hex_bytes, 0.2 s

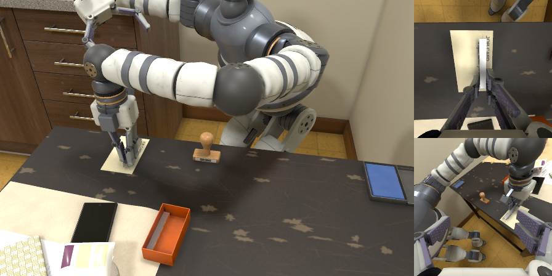R -190 362 805, 63 54 -56, -77 32 -56, 120. L -182 550 625, 7 100 -2, 98 -8 -20, 12. Camera 576, 0 63 78, 100 0 0

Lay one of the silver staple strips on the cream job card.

8008008008008008000028037FF814800800800D0E
